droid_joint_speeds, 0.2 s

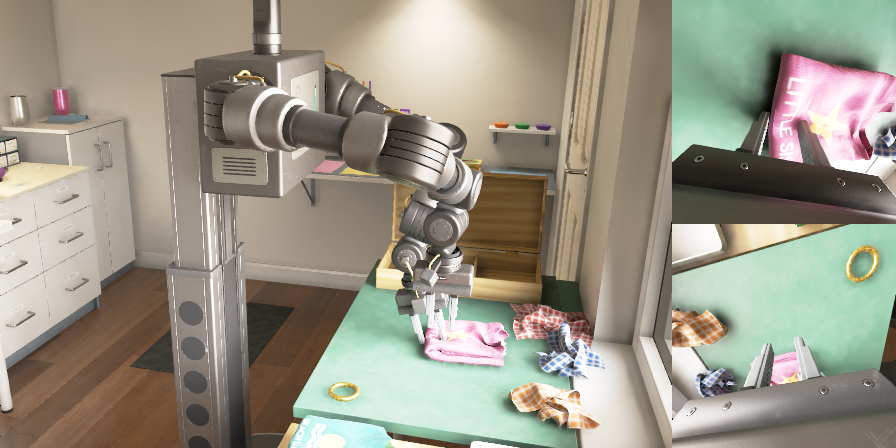R joints 88 28 -115 109 -63 -9 80, 458 -186 152, 0 6 -100, -100 3 0, 30. L joints 70 -5 -123 88 -59 -35 93, 430 5 20, 29 0 -96, 96 -3 29, 41. Torso joints 806. Base. Camera 527 -1405 742, -22 93 -31, 97 23 1

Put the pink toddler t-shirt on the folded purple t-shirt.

[0.00, 0.00, 0.00, 0.00, 0.00, 0.00, 0.00, 0.73, -0.01, -0.01, -0.02, 0.01, -0.01, -0.09, 0.03, 0.65, 0.000, 0.000, 0.000, 0.00]
